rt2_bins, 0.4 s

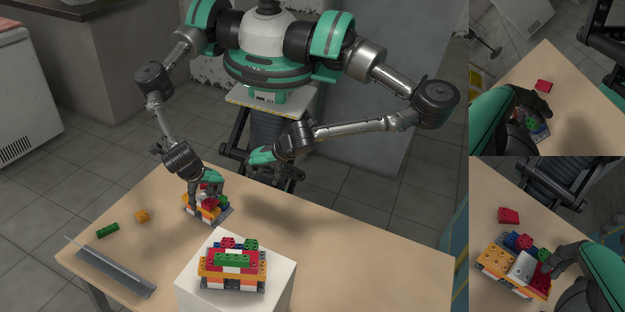R 470 12 113, 15 -1 -99, -98 14 -14, 57, tips 15 11 124, 24 83 125, 7 84 125, -10 40 62, -21 39 56. L 325 134 134, -1 1 -100, 14 99 1, 55, tips 15 -12 124, 23 -81 125, 7 -82 126, -10 -40 66, -22 -39 59. Base. Camera 1020 410 812, -68 -37 -63, -47 88 0

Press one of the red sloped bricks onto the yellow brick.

0 135 127 118 126 122 128 101 128 128 128 128 128 128 128 128 128 128 128 129 128 129 129 128 128 128 128 128 128 110 128 128 128 128 128 128 128 128 128 128 128 128 128 128 128 128 128 128
